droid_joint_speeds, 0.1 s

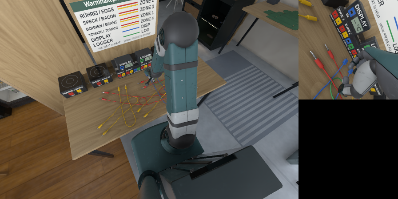R joints 7 29 128 -17 -28, 547 -63 892, 7 -30 -95, 97 26 -1, 13, tips 17 27 106, 17 67 108, 6 43 74. Torso joints 646. Base. Head -20 60. Camera 2 151 1581, 47 -17 -87, -34 -94 0

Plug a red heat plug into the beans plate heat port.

[-0.06, 0.46, -0.14, -0.32, -0.06, 0.86, 0.000, 0.000, 0.000, 0.000, 0.000, 0.000, 0.000, 0.000, 0.000, 0.000, 0.000, 0.000, 0.00, 0.00, 0.00]
